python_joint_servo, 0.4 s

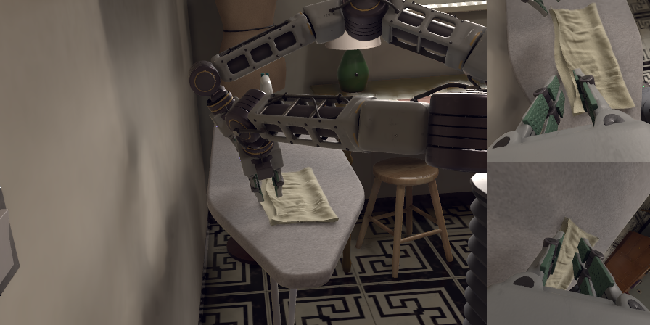R joints -57 139 24 62 134 -98 83, 563 -513 951, -48 1 -87, -87 -10 48, 28. L joints 96 -15 -103 44 133 -64 138, 576 -310 949, -18 -53 -83, -98 7 17, 28. Torso joints 278. Camera 763 789 1415, -12 -93 -34, -99 15 -7
right.servo_j([-0.986, 2.430, 0.418, 1.090, 2.335, -1.709, 1.446])
right.gripper.move(0.028)
left.servo_j([1.676, -0.264, -1.801, 0.770, 2.324, -1.117, 2.410])
left.gripper.move(0.028)
torso.move(0.278)

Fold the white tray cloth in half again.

right.servo_j([-0.717, 2.230, 0.413, 1.408, 2.105, -1.592, 1.039])
left.servo_j([1.821, -0.167, -1.825, 0.979, 2.270, -1.177, 2.559])
